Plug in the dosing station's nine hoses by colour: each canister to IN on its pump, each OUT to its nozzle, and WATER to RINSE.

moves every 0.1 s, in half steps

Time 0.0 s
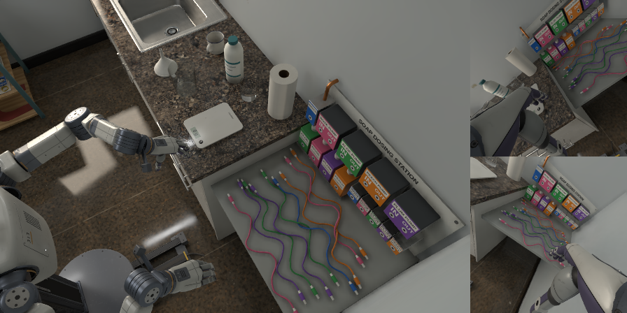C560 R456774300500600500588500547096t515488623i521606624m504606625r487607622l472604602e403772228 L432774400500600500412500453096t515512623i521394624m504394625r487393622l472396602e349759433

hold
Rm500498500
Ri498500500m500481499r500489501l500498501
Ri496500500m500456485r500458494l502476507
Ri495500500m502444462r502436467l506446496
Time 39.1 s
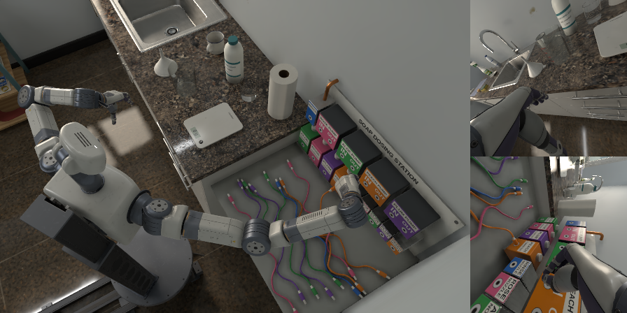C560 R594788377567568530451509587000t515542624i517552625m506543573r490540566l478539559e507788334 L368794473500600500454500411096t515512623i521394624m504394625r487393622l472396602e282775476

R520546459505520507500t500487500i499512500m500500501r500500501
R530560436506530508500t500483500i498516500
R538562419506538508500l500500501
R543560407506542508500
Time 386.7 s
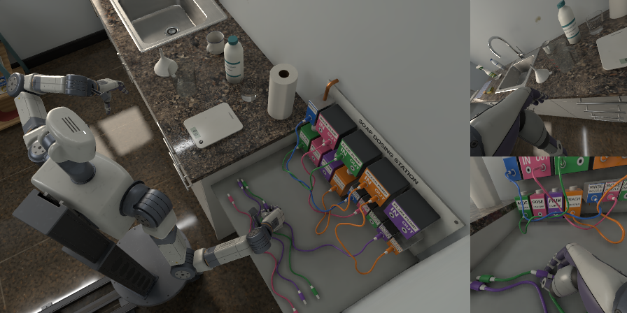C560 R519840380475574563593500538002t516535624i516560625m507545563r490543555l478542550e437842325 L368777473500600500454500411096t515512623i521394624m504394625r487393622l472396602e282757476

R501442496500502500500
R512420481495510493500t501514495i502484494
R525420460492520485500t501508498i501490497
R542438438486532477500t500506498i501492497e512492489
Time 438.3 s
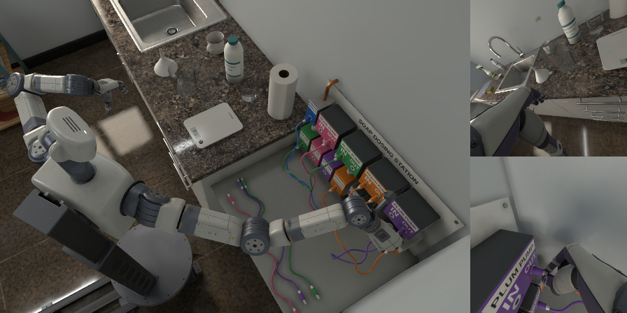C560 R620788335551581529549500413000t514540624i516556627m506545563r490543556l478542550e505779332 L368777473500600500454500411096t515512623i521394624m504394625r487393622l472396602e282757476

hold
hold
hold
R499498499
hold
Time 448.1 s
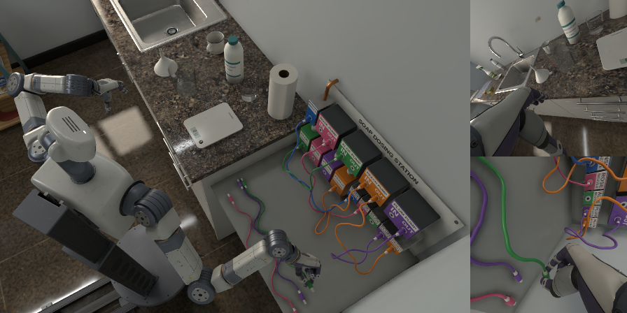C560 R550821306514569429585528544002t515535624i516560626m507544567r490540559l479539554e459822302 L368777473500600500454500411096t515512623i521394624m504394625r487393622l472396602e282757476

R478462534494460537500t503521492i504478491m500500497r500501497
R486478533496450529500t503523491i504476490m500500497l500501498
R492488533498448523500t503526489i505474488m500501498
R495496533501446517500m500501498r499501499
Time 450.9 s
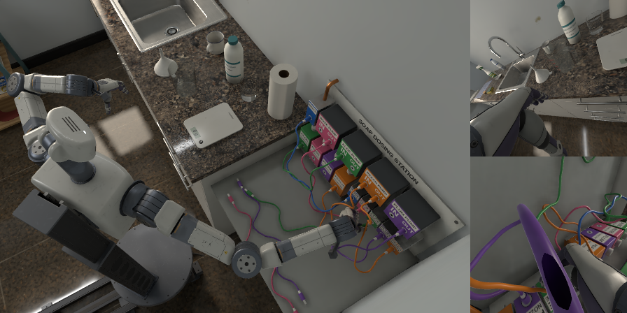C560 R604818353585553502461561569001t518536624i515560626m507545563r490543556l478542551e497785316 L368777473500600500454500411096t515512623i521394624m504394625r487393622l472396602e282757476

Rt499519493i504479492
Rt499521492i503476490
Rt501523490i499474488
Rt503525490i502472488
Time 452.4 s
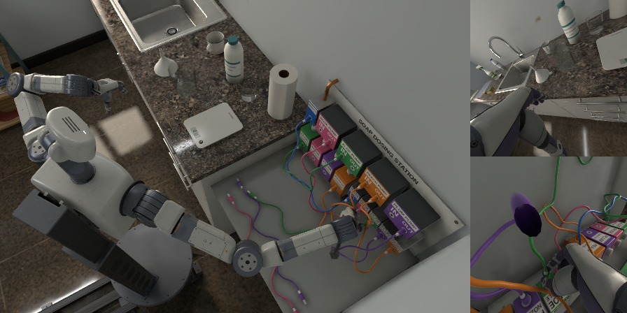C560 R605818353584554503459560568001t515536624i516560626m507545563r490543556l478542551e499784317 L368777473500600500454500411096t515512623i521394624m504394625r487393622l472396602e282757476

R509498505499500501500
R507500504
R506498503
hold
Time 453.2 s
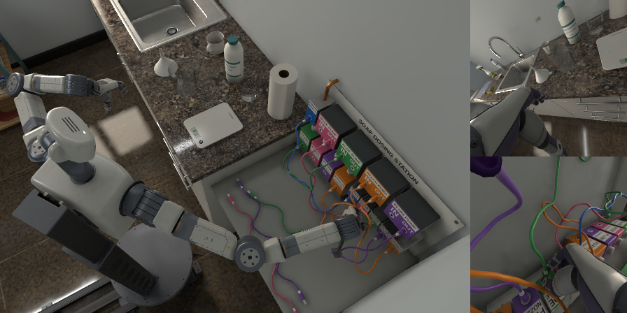C560 R607818354584554503459561568001t515536624i516560626m507545563r490543556l478542551e500782320 L368777473500600500454500411096t515512623i521394624m504394625r487393622l472396602e282757476

R514496505
R513498506
R509498505
R507498504
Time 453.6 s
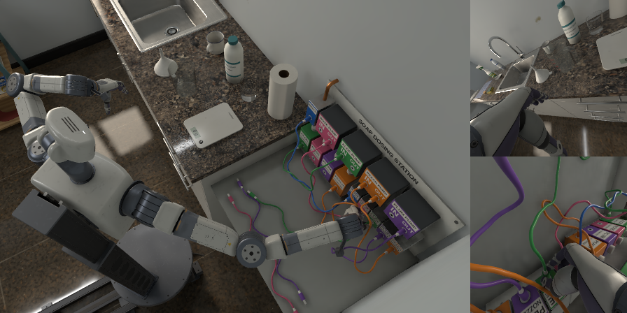C560 R608818354584554503459561568001t515536624i516560626m507545563r490543556l478542551e502781323 L367777473500600500454500411096t515512623i521394624m504394625r487393622l472396602e282757476

hold
hold
hold
R503500503t503527488
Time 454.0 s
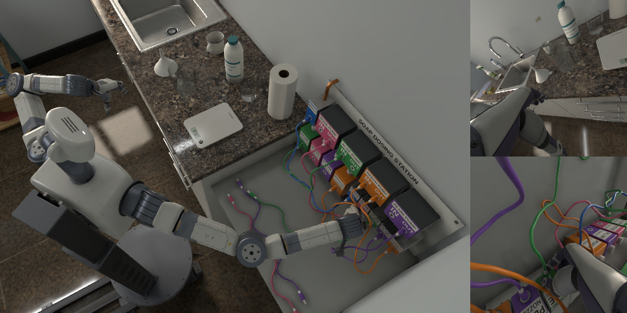C560 R608818354584555503458561568001t515536624i517560626m507545563r490543556l478542551e502781323 L367777473500600500454500411096t515512623i521394624m504394625r487393622l472396602e282757476

R499502501t502520492i503477490m500500502r500499502l500499501
Rt501505498i501492497m499499507r500499503l501498505
R499502501501500499500t500494500i499503499r500498508l501497506
R494502497505496494500t500493500i499505499m499499509r500499505l501498507
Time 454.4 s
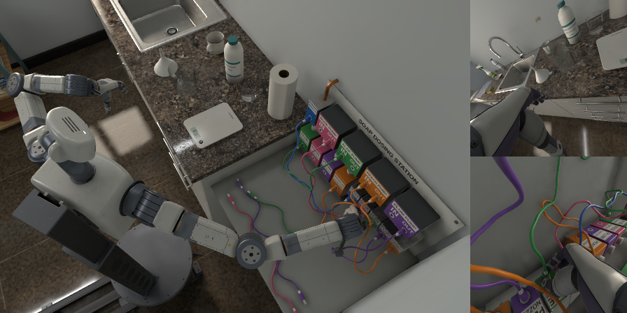C560 R608818355584554503459561568003t515534624i516561626m506543568r490541560l478540555e501782322 L368777473500600500454500411096t515512623i521394624m504394625r487393622l472396602e282757476

R487504494509490487500t500493500l501499505
R482504490512488481500t500495500r500500502l501500504
R481504485513486479500l501500503
R487502488511490485500t500500501r500500502
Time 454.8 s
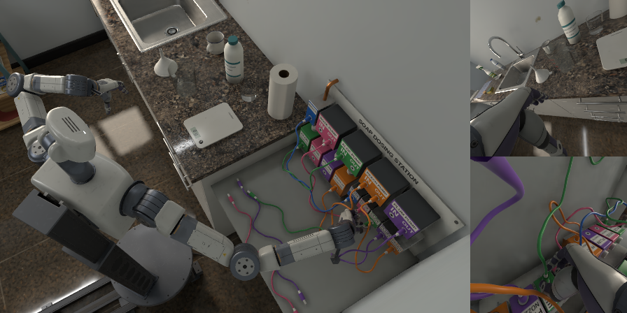C560 R606818354589545511461561569011t515528624i515565625m506543574r490541564l479539560e495790314 L368777473500600500454500411096t515512623i521394624m504394625r487393622l472396602e282757476

R494502492t500501500r500500502
Rl500500499
Rt500501500
hold
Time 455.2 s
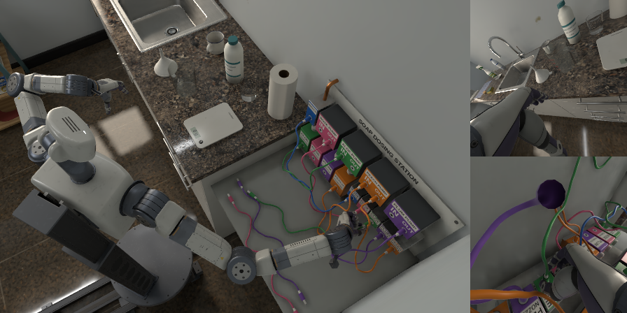C560 R604818352590540516461560570010t515529624i515565625m506543574r490541566l479539560e494792313 L368777473500600500454500411096t515512623i521394624m504394625r487393622l472396602e282757476

hold
hold
R499502501499498499500t500505500i500496500
hold
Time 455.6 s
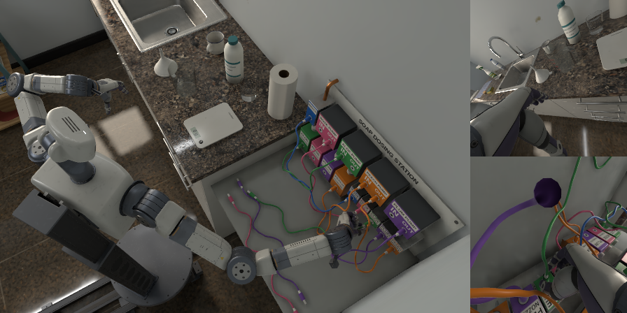C560 R604818352590540516461560570010t515529625i515565625m506543574r490541566l479539560e494792313 L368777473500600500454500411096t515512623i521394624m504394625r487393622l472396602e282757476

Rt500505500
Rt499505500i500496500
Rt499504500i500496500
Rt500505500
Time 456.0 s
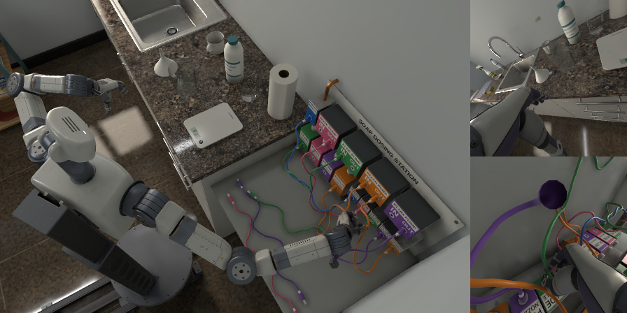C560 R604819352590540516461561569000t515536625i516559625m506543574r490541566l479539560e493792313 L368777473500600500454500411096t515512623i521394624m504394625r487393622l472396602e282757476

Rt500505500i500496500
Rt500500499i500496500
R501500501t501505498i501495499
R503500503t501513496i502488496m500500498r500500498l500500498
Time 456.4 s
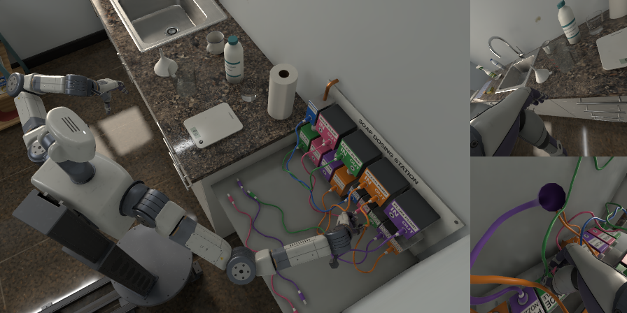C560 R604819352590540516461561569000t515537624i516557626m506543574r490541566l479539560e493792313 L368777473500600500454500411096t515512623i521394624m504394625r487393622l472396602e282757476

R507498504t502520493i503483493m501500497r500500497l501500497
R510498507i503483493
R516498509m500500497r500500497l501501497
R519498512m500500497r500500497
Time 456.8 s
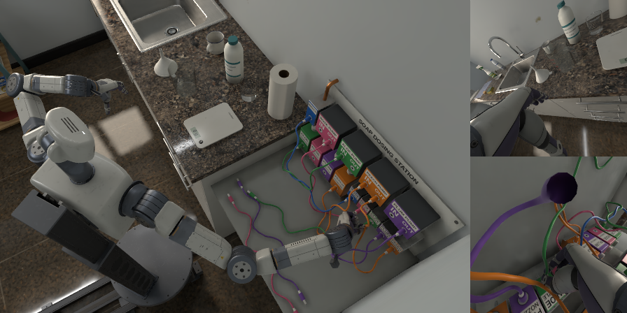C560 R605819353590540516461561569000t516540624i516557626m507543571r490540563l479539557e494791314 L367777472500600500454500411096t515512623i521394624m504394625r487393622l472396602e282757476

R522498512m500500497l501500497
R522498512m500500497r500500497l500500498
R523498513
R519500512m500500497r500501497l500500498
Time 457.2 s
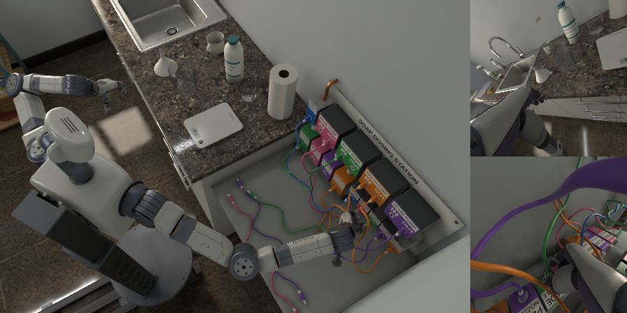C560 R606818353590541516460561569000t517540624i517557626m506543567r490540559l479539554e496790316 L367777472500600500454500411096t515512623i521394624m504394625r487393622l472396602e282757476

R518498510
R518498510501500496500m500500497r500501498l500501498
hold
hold
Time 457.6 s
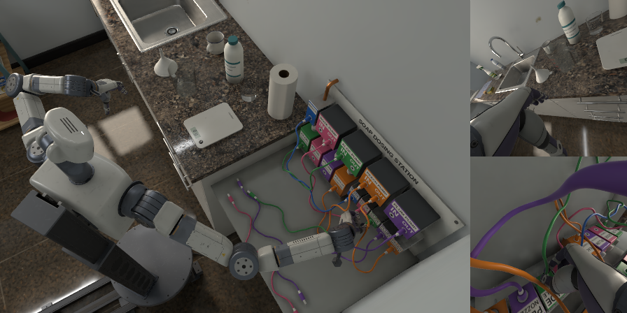C560 R606818353590540516461561569000t518540624i517557625m506543565r490541557l479540552e496790316 L367777472500600500454500411096t515512623i521394624m504394625r487393622l472396602e282757476

R509500508m500501499r500501499l500501499
R502500504
R497502500
R493502499
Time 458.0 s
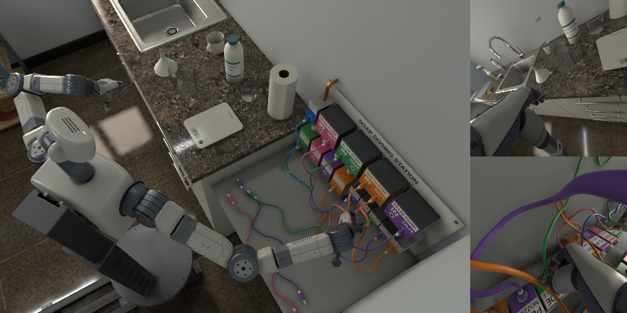C560 R606818353591539516461561569000t517539624i517557625m506544563r490542556l478541551e495791314 L368777473500600500454500411096t515512623i521394624m504394625r487393622l472396602e282757476

R493502499
hold
hold
R499498499
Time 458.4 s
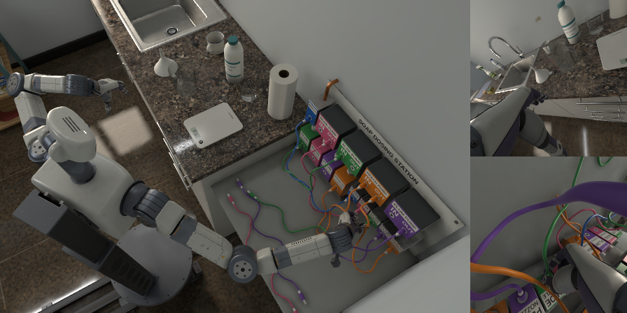C560 R606818353591539516462561569000t516539624i516557625m507544563r490542556l478541551e494792314 L368777473500600500454500411096t515512623i521394624m504394625r487393622l472396602e282757476

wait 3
Rt501518493m500501499r499501499l500501500
R496500499t501513495i502487495m500500501r500500501l500500501
Rt500499498i500499498m500499505r500500504l501499503
R494500497t499488500i499509500m500499510r500498508l501498507
Rt499486500i499511500r500499505l501498506
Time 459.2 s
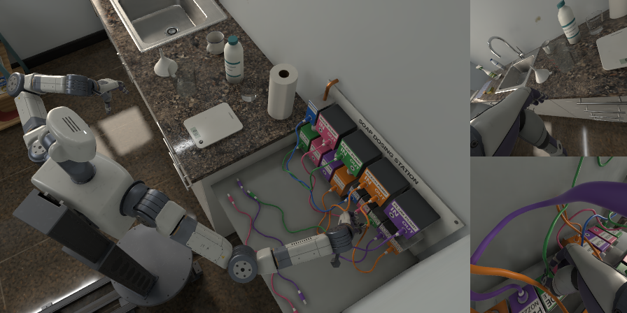C560 R605819353591539516461561569000t516537624i516558625m507543568r490542560l479540554e494792313 L368777473500600500454500411096t515512623i521394624m504394625r487393622l472396602e282757476

Rt499486501i498512501
Rt500494500i499505500m500500502r500500502l500500502
R501502501m500500502l500500502
R500500500r500500502
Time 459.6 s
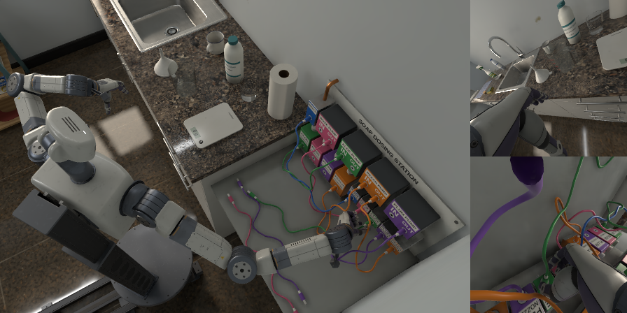C560 R605818353591539516461561569016t515525624i515569625m507544573r490541564l478539559e494792313 L368777473500600500454500411096t515512623i521394624m504394625r487393622l472396602e282757476

R483486504r500500502
R461472505
R429470493r500499501
R399476474
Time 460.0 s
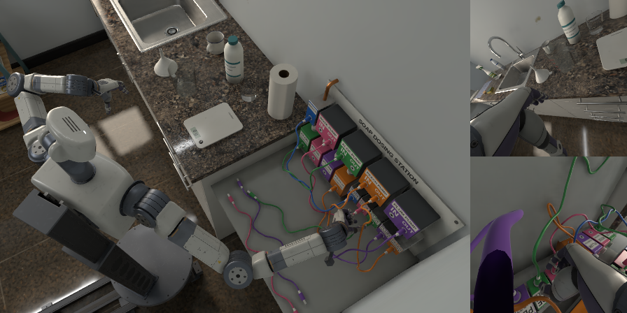C560 R598814353591539516461561569016t515525624i515569625m507544574r490541566l478539560e489796308 L368777473500600500454500411096t515512623i521394624m504394625r487393622l472396602e282757476

R383490457
R379500446501500501500
R385504443505508512500
R395502446510518525500
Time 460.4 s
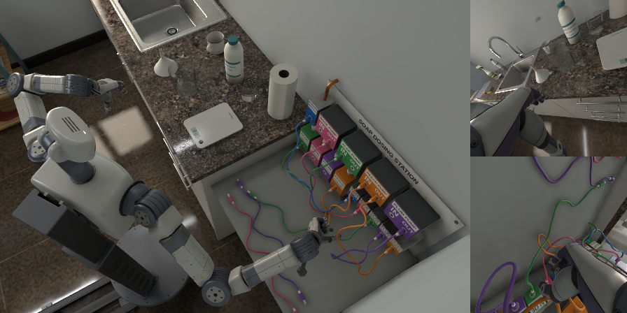C560 R573813344590541515461559571016t515525624i515569625m507544574r490540566l478539560e471809298 L368777473500600500454500411096t515512623i521394624m504394625r487393622l472396602e282757476

R408496456513528536500
R420494463515532543500
R433496491518534546500
R444502520518534546500
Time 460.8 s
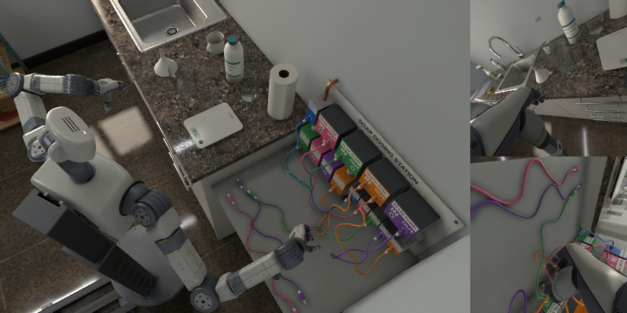C560 R556813336578563503464540584016t515525624i515569625m507544574r490540566l478539560e464811294 L368777473500600500454500411096t515512623i521394624m504394625r487393622l472396602e282757476

R451506542518534546500
R453506549518534546500
R453506549520534547500
R453506549518534546500
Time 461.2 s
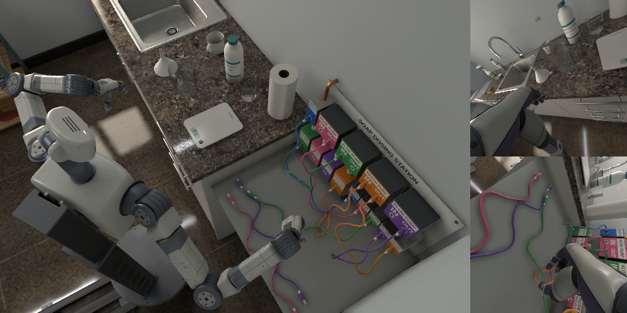C560 R546815344558582497475521594016t515525624i515569625m507544574r490540566l478539560e467812297 L368777473500600500454500411096t515512623i521394624m504394625r487393622l472396602e282757476

R455508548517534547500
R455508548520534547500
R455510548518534546500
R453510547518534546500
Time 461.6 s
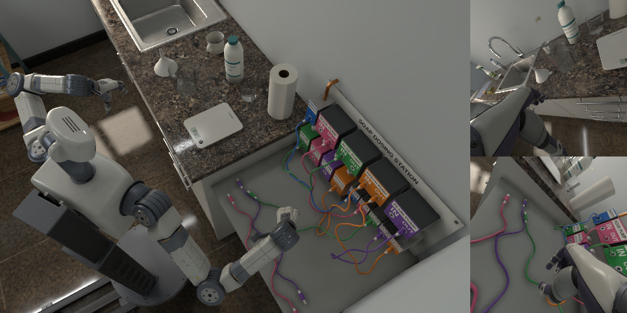C560 R535817355524597499497501600016t515525624i515569625m507544574r490540566l478539560e468814300 L368777473500600500454500411096t515512623i521394624m504394625r487393622l472396602e282757476

R454510545518534546500
R454510545518534546500
R453514549518534546500
R451518555518536546500
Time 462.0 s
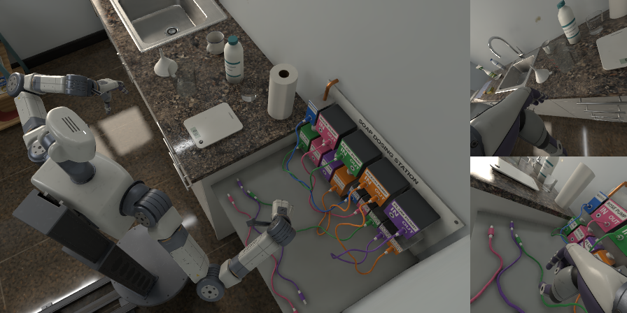C560 R524819365494599510522492597016t515525624i515569625m507544574r490540566l478539560e467819304 L368777473500600500454500411096t515512623i521394624m504394625r487393622l472396602e282757476

R451520558518536546500
R451520555517534544500
R449522557518534546500
R451522555518534546500
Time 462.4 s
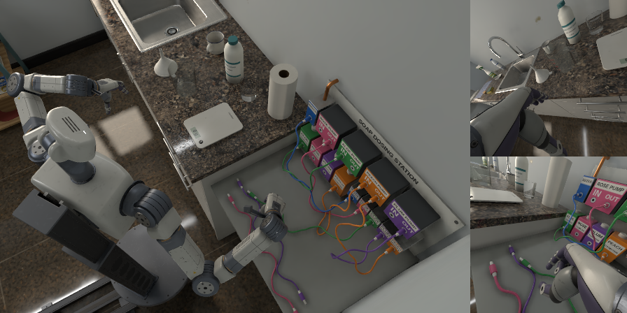C560 R513823378468591527548491587016t515525624i515569625m507544574r490540566l478539560e460827309 L368777473500600500454500411096t515512623i521394624m504394625r487393622l472396602e282757476

R451524555517534544500
R452526554515532543500
R467540546512524532500
R489554533507516519500
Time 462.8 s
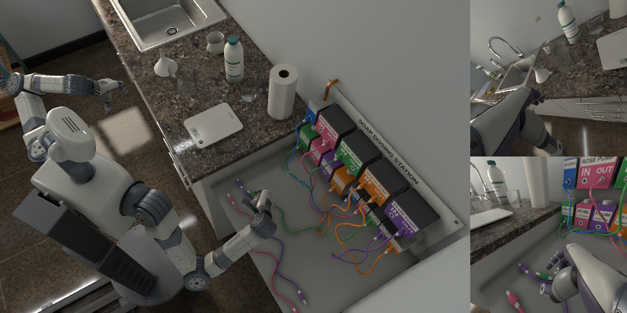C560 R504828390452575545567499574016t515525624i515569625m507544574r490540566l478539560e450835315 L368777473500600500454500411096t515512623i521394624m504394625r487393622l472396602e282757476

R500544518503508508500
R502522507
hold
hold
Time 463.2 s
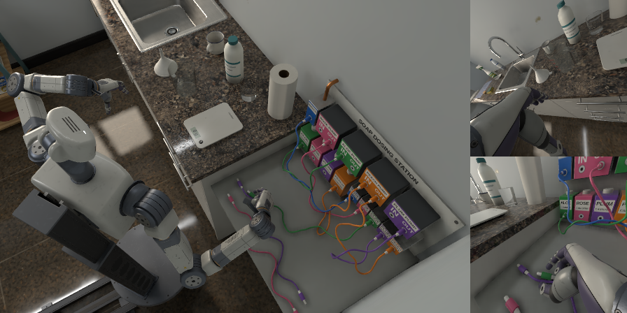C560 R504834392450572548570500572016t515525624i515569625m507544574r490540566l478539560e447837317 L368777473500600500454500411096t515512623i521394624m504394625r487393622l472396602e282757476

hold
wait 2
R512510511
R521522521499502499500
R520528520
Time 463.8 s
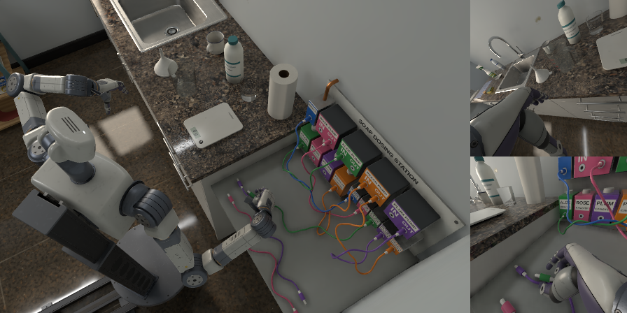C560 R505835393451573548570500572016t515525624i515569625m507544574r490540566l478539560e448837318 L368777473500600500454500411096t515512623i521394624m504394625r487393622l472396602e282757476

R510526509
R507516507
R509506511
R514502515
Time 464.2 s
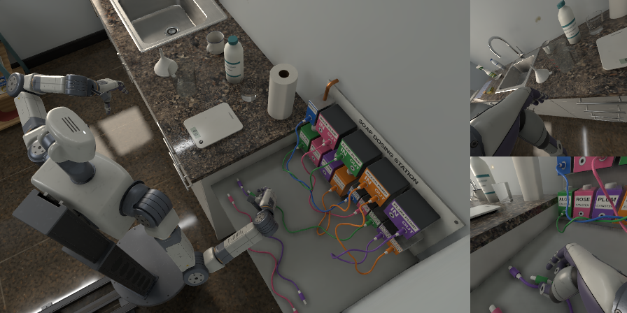C560 R508840396451573548570500571016t515525624i515569625m507544574r490540566l478539560e449837320 L368777473500600500454500411096t515512623i521394624m504394625r487393622l472396602e282757476

R515502516
R509504511
R504506504
R500510500
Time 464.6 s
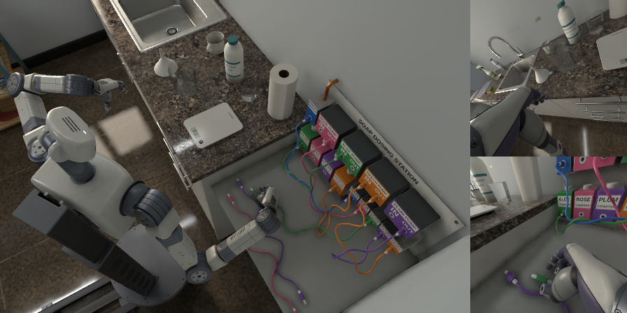C560 R510841398451573548570500571016t515525624i515569625m507544574r490540566l478539560e451837321 L368777473500600500454500411096t515512623i521394624m504394625r487393622l472396602e282757476

R500510500
hold
hold
Rt500504499i501496499
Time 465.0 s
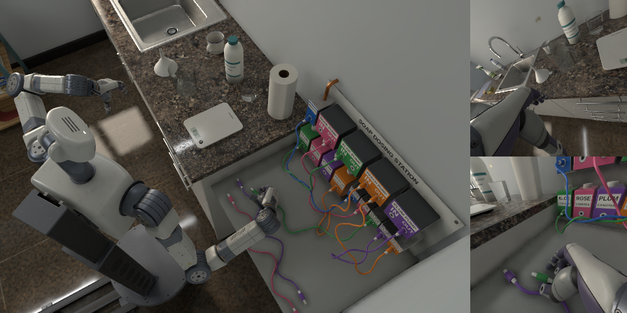C560 R510841398451573548570500571016t516525624i515568625m507544574r490540566l478539560e450837321 L368777473500600500454500411096t515512623i521394624m504394625r487393622l472396602e282757476

Rt500511498i501489498m500500497r500500497l501500497
Rt501517496i502484496
Ri502487496m500500497r500500497
Rt499492502i499509502m499500502r500500502l500500502
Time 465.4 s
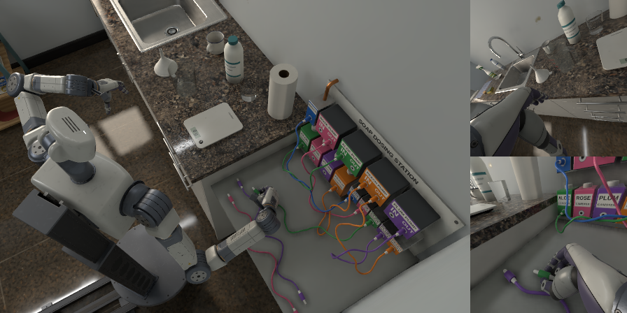C560 R510842398451573548570500571003t516533623i516560623m507544571r490540563l479539557e450837321 L368777473500600500454500411096t515512623i521394624m504394625r487393622l472396602e282757476

Rt499489502i499511502r500500502l500500502
Rt498488502i498512502
Rt498490501i499506501m500500501r500500501l500500501
Rt498494501
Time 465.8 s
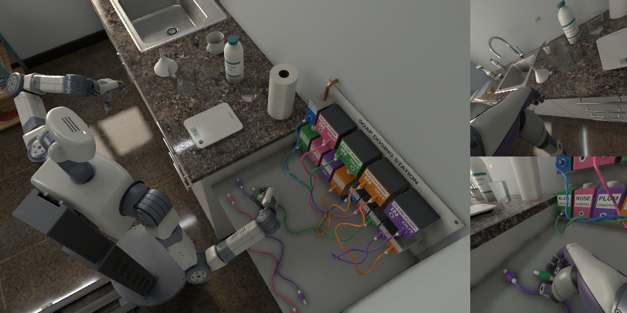C560 R510841398451573548570500571018t516524624i515570625m506544574r490540565l479539559e450837321 L368777473500600500454500411096t515512623i521394624m504394625r487393622l472396602e282757476

hold
hold
Rt498499500i499500500
R500504497500502500500t499506500i500494500
R501504496500506500500t499507500
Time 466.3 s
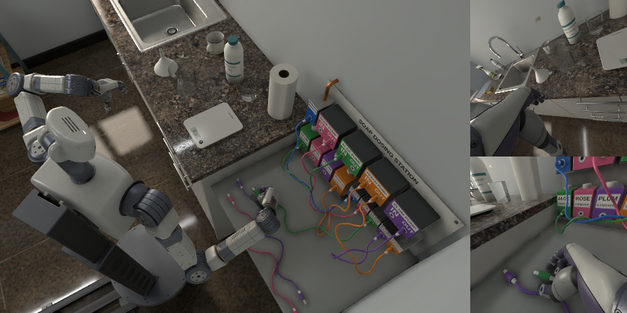C560 R510841398452573548570500571020t516522625i515570626m506544574r490540566l479539560e450837321 L368777473500600500454500411096t515512623i521394624m504394625r487393622l472396602e282757476

R501506493500510500500i500493499
R501506493500512500500t499507499i500492499
R503506494500510500500t498507499
Rt498506499
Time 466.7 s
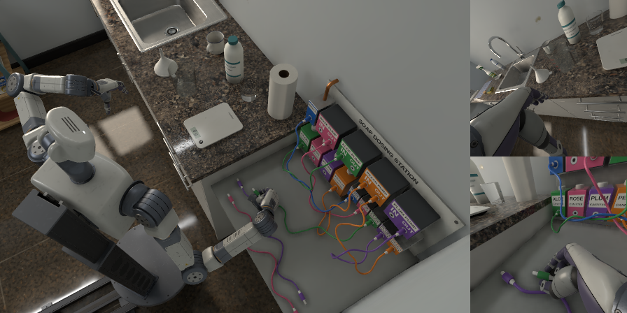C560 R511842397455573552575500566007t517530625i515562625m506544574r490540566l479539560e447838321 L367777473500600500454500411096t515512623i521394624m504394625r487393622l472396602e282757476

Rt498505500i500495500
Rt498500500
Rt498503499i500498499
Rt499509498i501492498m500500498r500501499l500500499
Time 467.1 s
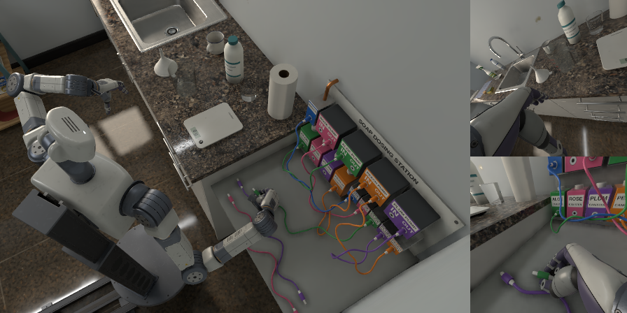C560 R511842397456573552576499565005t517531625i516559625m506544574r490540566l479539560e447838321 L368777473500600500454500411096t515512623i521394624m504394625r487393622l472396602e282757476

R499500499t499512497i501490497m500500497r500500497l501500497
R500492500
R496486499i502490497m500500497r500500497
R488482495500496500500t500508498i501493498m500500497r500500497l500500497
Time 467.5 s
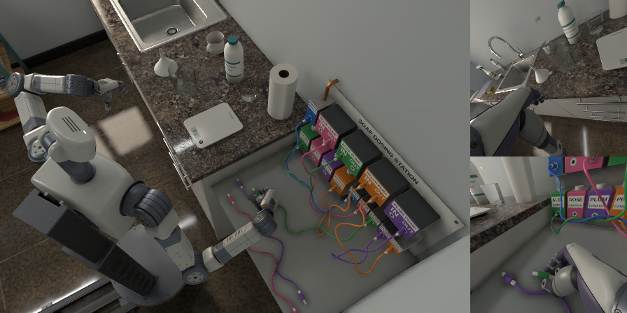C560 R510840397455573552576500566003t515533625i516559626m506544571r490540562l479539557e447838321 L368777473500600500454500411096t515512623i521394624m504394625r487393622l472396602e282757476

R482486490500494500500t500506498i501494498m500500497
R481492485500492500500m500500497r500501498l500501498
R478498486500492500500
R478500486500492500500m500500499
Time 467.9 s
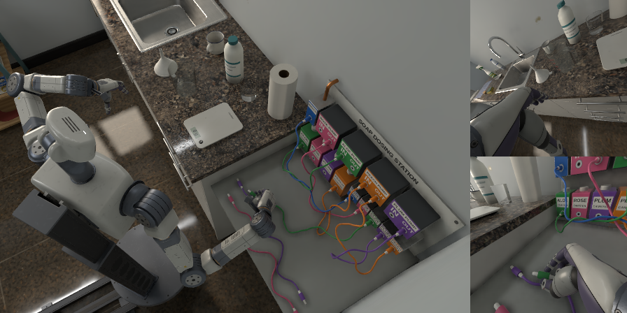C560 R506838394453573549572500569004t515533625i516559626m506544568r491541560l479540554e446837318 L368777473500600500454500411096t515512623i521394624m504394625r487393622l472396602e282757476

R481504488500492500500
R488508492
R493510496
hold
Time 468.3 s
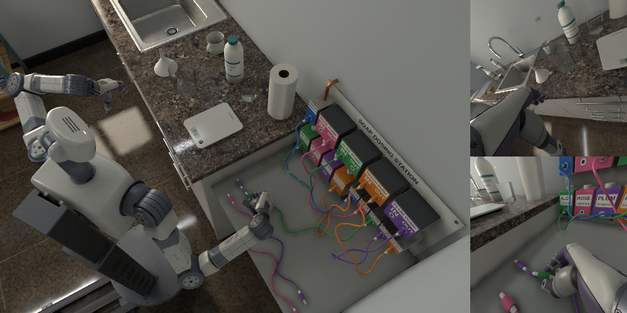C560 R503840393451573548570500571004t515533625i516559626m506544568r491541560l479540554e444837317 L368777473500600500454500411096t515512623i521394624m504394625r487393622l472396602e282757476

hold
hold
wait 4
Rt500503499i500497499
Rt500501500i500499500
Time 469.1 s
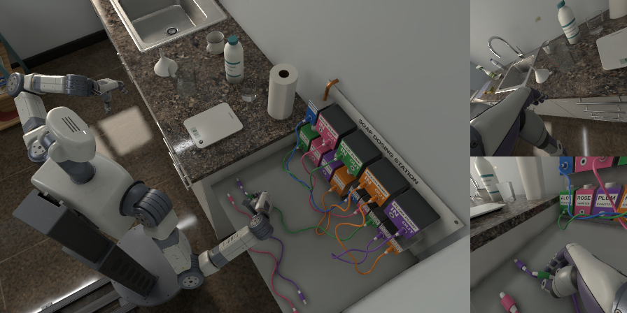C560 R503840393451573548570500571004t515532625i516559626m506544568r491541560l479540554e444837317 L368777473500600500454500411096t515512623i521394624m504394625r487393622l472396602e282757476

Rt500498500i500502500
Rt500496500i500504500
Rt500496500
Ri499504500
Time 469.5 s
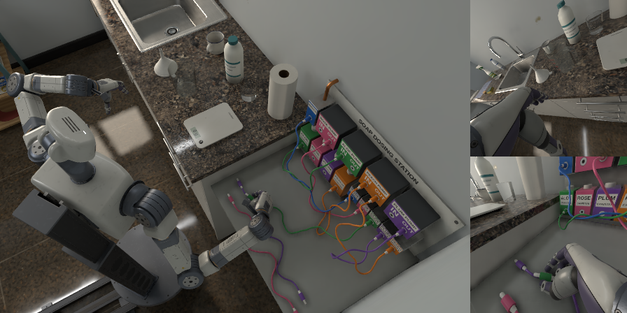C560 R503840393451573548570500571010t515529625i516563626m506544568r491541560l479540554e444837317 L368777473500600500454500411096t515512623i521394624m504394625r487393622l472396602e282757476

Rt500499500m500500502r500500502l500500502
Rt500501500r500500503l500500503
R500502500m500501503r499500503
R499502501m500500502
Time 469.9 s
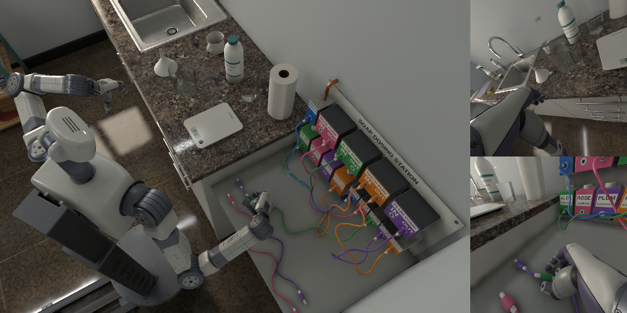C560 R503840393451573548570500571011t515529625i515565626m506544569r490541563l479540557e444837317 L368777473500600500454500411096t515512623i521394624m504394625r487393622l472396602e282757476

R499504501i500499500m500500502r500500502l500500502
R497502503m500500502r500500502
R499502501m500500502
Rr500499501l500499501
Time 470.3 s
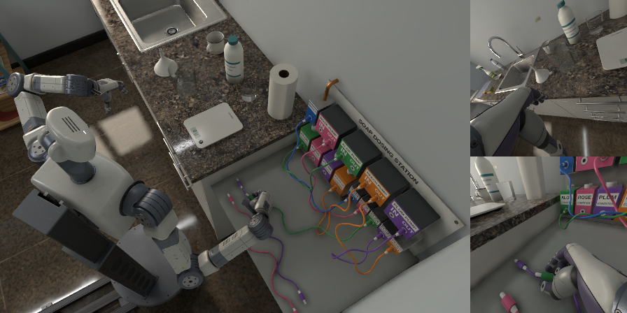C560 R503840393451573548570500571010t515529625i515564626m506544572r490541565l478540559e444838317 L368777473500600500454500411096t515512623i521394624m504394625r487393622l472396602e282757476

hold
Rm500499501
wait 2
R507502495500488500500t500506500i501493500m500500501r500500501
R512502489500476500500
R511502491500480500500t500506500i501493500
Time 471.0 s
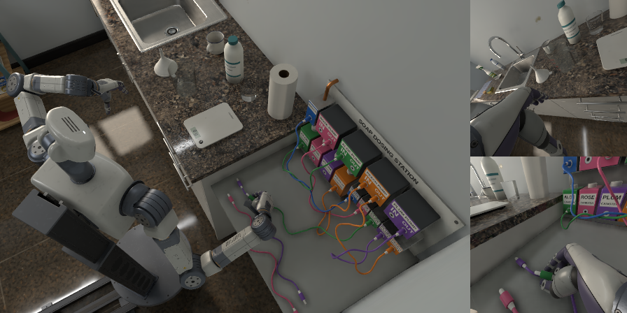C560 R504841392449573545566500575006t515531625i515561626m507543574r490540566l478539559e447836316 L368777473500600500454500411096t515512623i521394624m504394625r487393622l472396602e282757476

Rt500504499i500495499
Rt501512496i502488496m500500498r500501498l501500499
Rt502521493i504479492m500500497r500500497l501500497
Rt502524492i504477491m500500497
